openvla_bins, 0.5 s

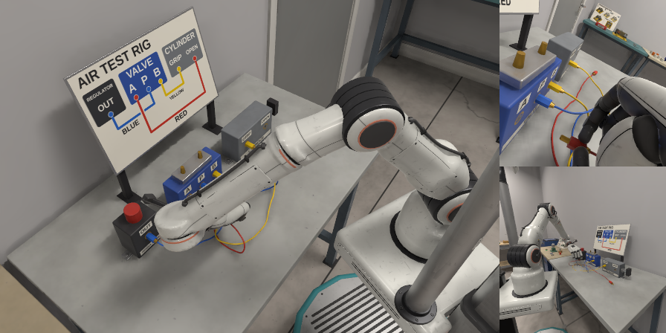R -83 130 1102, -3 46 89, 60 -70 38, 0, tips 25 51 155, 27 79 157, 9 64 90, -15 61 80, -31 59 73. Base. Camera 957, 0 -68 -74

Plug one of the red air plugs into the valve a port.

94 110 146 128 131 126 0 128 128 128 128 128 128 128 128 128 128 128 128 128 128 128 128 128 128
